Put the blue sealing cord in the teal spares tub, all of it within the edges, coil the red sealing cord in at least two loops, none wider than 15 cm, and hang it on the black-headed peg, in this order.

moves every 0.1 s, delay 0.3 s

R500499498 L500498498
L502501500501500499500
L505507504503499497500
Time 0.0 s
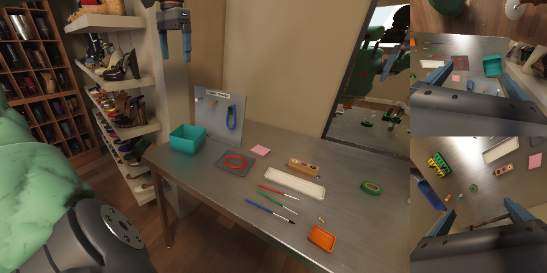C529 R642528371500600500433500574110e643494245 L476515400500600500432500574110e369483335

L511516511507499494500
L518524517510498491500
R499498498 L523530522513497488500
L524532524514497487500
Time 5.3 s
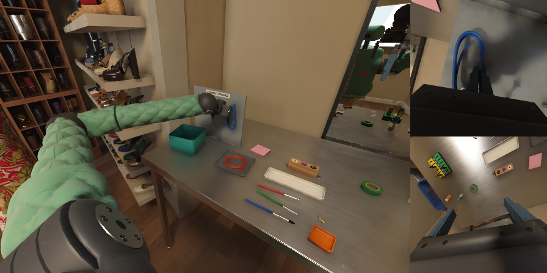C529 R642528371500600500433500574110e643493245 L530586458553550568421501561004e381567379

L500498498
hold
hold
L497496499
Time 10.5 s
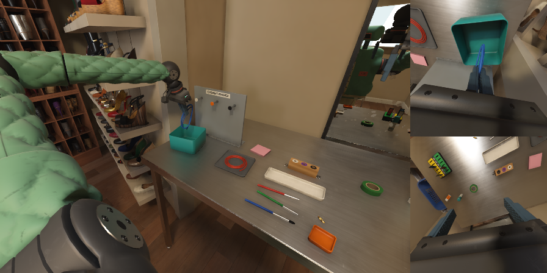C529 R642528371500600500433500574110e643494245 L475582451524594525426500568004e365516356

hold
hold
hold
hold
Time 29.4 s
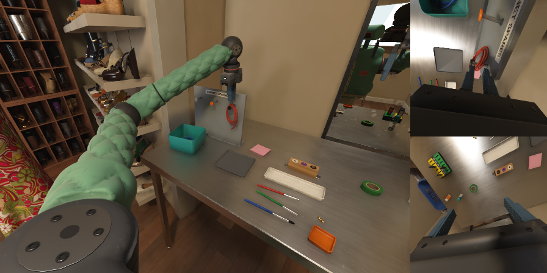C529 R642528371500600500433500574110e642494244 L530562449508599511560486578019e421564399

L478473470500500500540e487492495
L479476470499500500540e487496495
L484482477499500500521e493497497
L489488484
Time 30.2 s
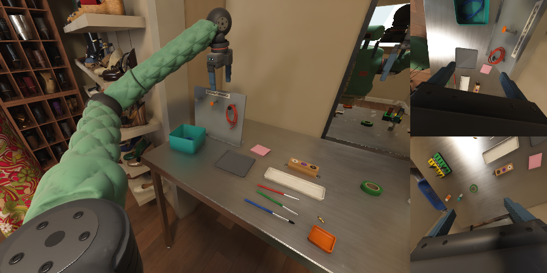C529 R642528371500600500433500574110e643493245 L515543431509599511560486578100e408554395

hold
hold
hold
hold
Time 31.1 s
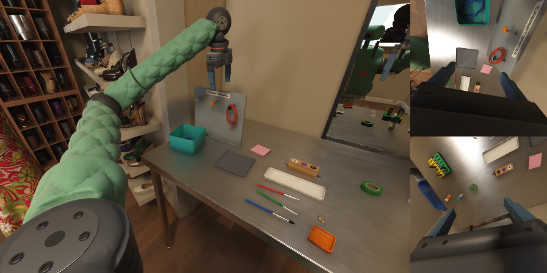C529 R642528371500600500433500574110e643493244 L515543431508599511560486579100e407554394

done
